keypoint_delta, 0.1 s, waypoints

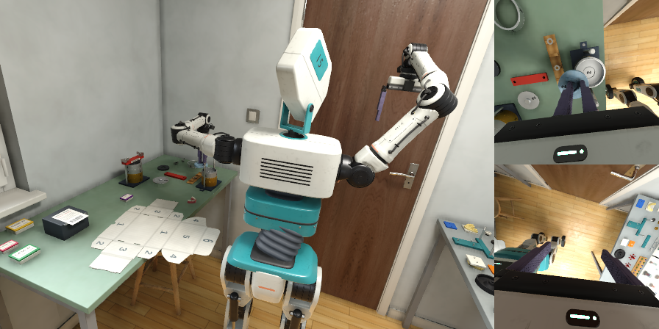R 626 208 1120, 0 100 0, 97 0 -24, 128. L -208 623 1513, 0 100 -1, 93 -1 -36, 18. Base. Camera 1566, 3 38 93, 100 -9 0

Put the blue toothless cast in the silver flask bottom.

R500500499 L532505505496501504505501501 B500500500
